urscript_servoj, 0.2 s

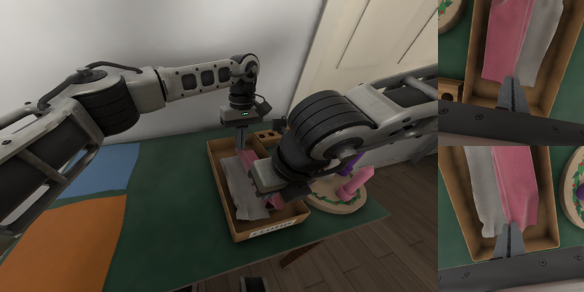R joints 117 40 -107 140 -87 73 83, 301 -108 811, 18 5 -98, 26 -97 0, 2. L joints 95 -4 -91 57 -75 95 -104, 467 -66 812, -18 -5 -98, -25 97 0, 2. Torso joints 227. Base. Head 0 41. Camera 124 0 1108, 75 0 -66, 0 -100 0
servoj([2.0474, 0.6969, -1.8733, 2.4389, -1.5177, 1.2812, 1.4479]) # right
rq_move(249) # right
servoj([1.6555, -0.0612, -1.5801, 0.9901, -1.3090, 1.6538, -1.8219]) # left
rq_move(250) # left
set_torso([0.227])
set_base([0.000, 0.000, 0.0000])
set_head([0.0007, 0.7206])

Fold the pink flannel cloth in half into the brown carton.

servoj([2.0094, 0.6134, -1.8798, 2.4287, -1.5656, 1.2609, 1.5308]) # right
rq_move(248) # right
servoj([1.6351, 0.0114, -1.5909, 1.0907, -1.3215, 1.6284, -1.8000]) # left
rq_move(252) # left
set_base([0.000, 0.000, 0.0004])
set_head([-0.0020, 0.7203])
